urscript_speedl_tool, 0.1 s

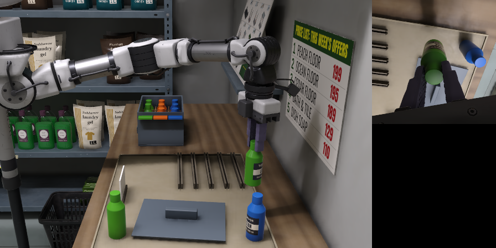R 172 379 900, 0 100 -1, 40 -1 -92, 23. Base. Camera 587, 0 34 94, 100 -1 0

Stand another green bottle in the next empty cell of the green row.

speedl(in_tool([-0.017, -0.165, -0.140, 0.00, 0.00, 0.00]), a=5)
rq_move(255)
set_base([0.000, 0.000, 0.00])
